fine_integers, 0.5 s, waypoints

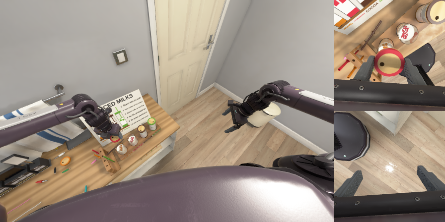R 387 -420 250, 9 25 -96, 94 -34 0, 110. L 423 234 223, 0 0 -100, -23 -97 0, 57. Base. Camera 127 -14 832, 57 -10 -82, -18 -98 0
38682,-41953,24972,-24349,-16999,-3221,11000,42313,23416,22288,-31197,3681,16,5748,0,0,0

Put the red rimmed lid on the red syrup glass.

38675,-41974,24980,-24344,-16998,-3236,11000,44856,17365,16159,-31294,3038,-19,4779,-14,20,1
